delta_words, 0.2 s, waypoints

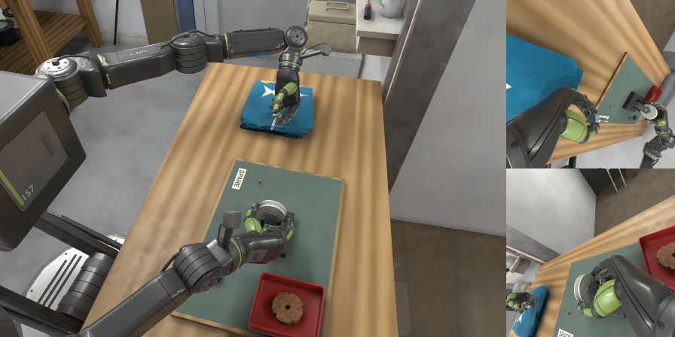R 43 645 457, 15 30 94, 92 30 -24, 35, tips 16 13 124, 15 81 125, 6 45 62, -10 43 56, -22 42 51. L 71 638 778, -49 7 -87, -32 -94 10, 15, tips 15 -33 124, 23 -63 125, 6 -62 125, -10 -43 56, -22 -42 51. Base. Camera 742, 1 74 67, 100 -1 0

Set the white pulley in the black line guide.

R down 2 close 15t501522496i502478496m500500500r500500501l501500500 L right 0 close 15t501483494i498509497m500509497r500500500l501500500 B500500500
